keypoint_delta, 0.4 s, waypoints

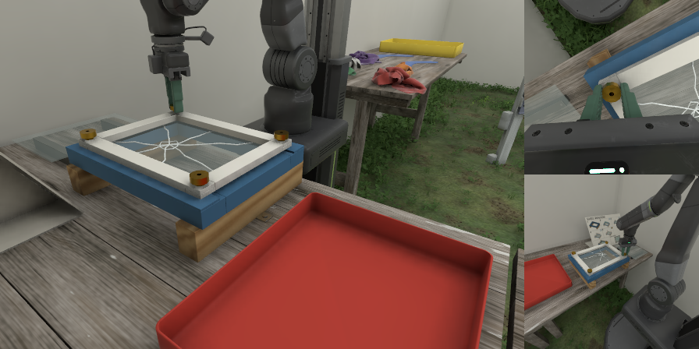R -200 217 762, 0 100 0, 52 0 -85, 25. Base. Camera 336, 0 46 89, 100 -1 0

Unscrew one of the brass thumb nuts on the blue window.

R500501500492500513509500488 B500500500
